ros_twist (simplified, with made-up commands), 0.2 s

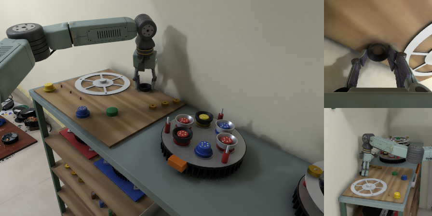R 845 129 35, 16 11 -98, -55 84 0, 53. Base. Camera 208 -468 433, 68 53 -50, 64 -76 7

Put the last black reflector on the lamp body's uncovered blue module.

twist: {linear: {x: -0.012, y: -0.022, z: 0.129}, angular: {x: 0.00, y: 0.00, z: 0.18}}
gripper: {position: 0.048}
cmd_vel: {linear: {x: 0.000, y: 0.000}, angular: {z: 0.00}}
